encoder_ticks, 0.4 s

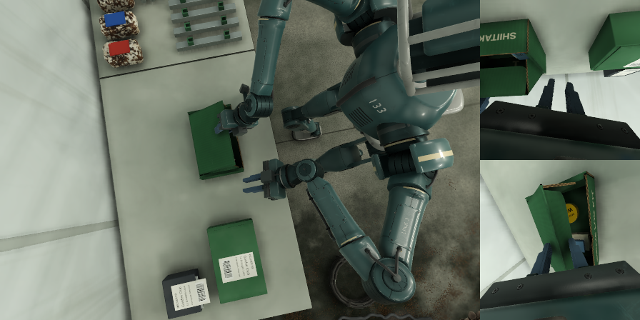R joints 125 7 -126 98 -89 55 0, 519 -10 961, 50 -2 -87, -87 2 -50, 34. L joints 121 50 -127 136 -144 67 85, 481 184 972, 81 -2 -59, 19 95 23, 22. Torso joints 336. Base. Camera 513 221 1822, -3 -14 -99, -98 20 0
3475,2126,615,3164,1037,2678,2050,34,3420,2616,600,3592,411,2811,3015,22,336,0,0,2048

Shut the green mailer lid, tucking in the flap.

3452,2124,606,3209,982,2672,2121,50,3429,2831,619,3429,611,2620,2334,24,336,0,0,2048
